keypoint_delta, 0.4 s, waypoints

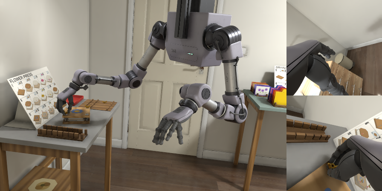R -411 532 1426, 0 100 0, -80 0 -60, 15, tips 14 31 125, 22 60 125, 5 61 125, -12 43 56, -28 40 51. L 123 426 897, -9 96 -28, 84 22 49, 96, tips 15 12 123, 26 -105 124, 5 -106 125, -16 -106 122, -40 -102 103. Base. Camera 606, 2 28 96, 100 -6 0

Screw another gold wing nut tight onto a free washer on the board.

R493496493513498501515502515t501501499i500501500m500500500r500499506l500498507 L500500500 B500500500
